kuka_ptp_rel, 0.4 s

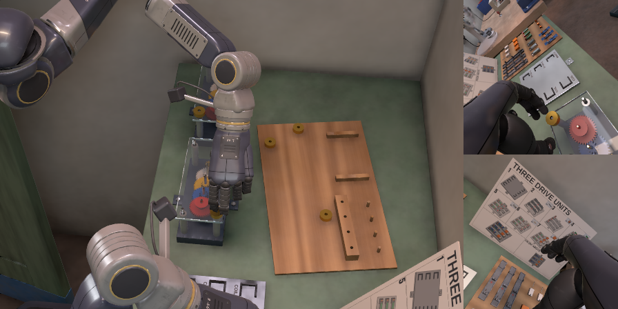R joints 43 84 -38 101 60 -115 34, 492 -241 305, 0 0 -100, 100 0 0, 96, tips 15 -12 123, 21 106 124, 4 106 125, -13 107 122, -28 104 102. L joints 51 100 -98 94 132 -59 -60, 448 129 126, 0 0 -100, -1 100 0, 34, tips 15 -22 125, 24 -72 126, 6 -72 125, -10 -41 66, -21 -39 60. Torso joints 545. Base. Camera 523 -634 1166, -5 64 -77, 100 9 1

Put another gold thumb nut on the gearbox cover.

R: PTP_REL {A1 0.03, A2 0.03, A3 0.03, A4 -0.12, A5 0.02, A6 0.03, A7 -0.10}
L: PTP_REL {A1 9.41, A2 -2.78, A3 0.49, A4 -1.44, A5 -4.67, A6 1.92, A7 5.69}
L: GRIP(34.1)
